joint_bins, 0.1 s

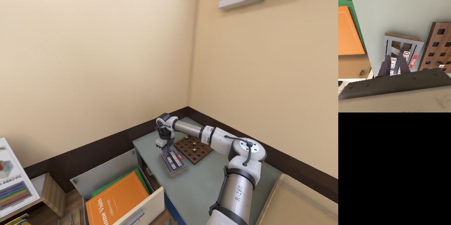R joints 24 95 -92 101 -85 91 5, 695 212 881, -2 -6 -100, 95 -32 0, 22. Torso joints 608. Base. Camera 255 32 1426, 82 30 -49, 35 -94 0

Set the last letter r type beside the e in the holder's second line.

126 129 127 128 126 130 110 51 128 128 128 128
